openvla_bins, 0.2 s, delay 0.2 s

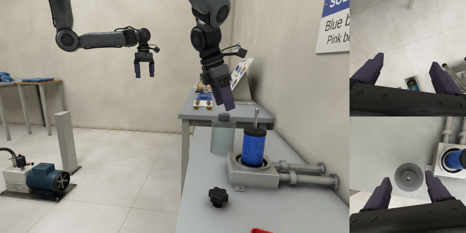R 158 -42 626, 34 89 30, 14 27 -95, 68. L -166 -231 1109, 3 97 23, -63 20 -75, 94. Base. Camera 297, 0 -96 -27

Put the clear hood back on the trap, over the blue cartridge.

128 141 132 128 128 128 166 128 128 128 128 128 128 255 128 128 128
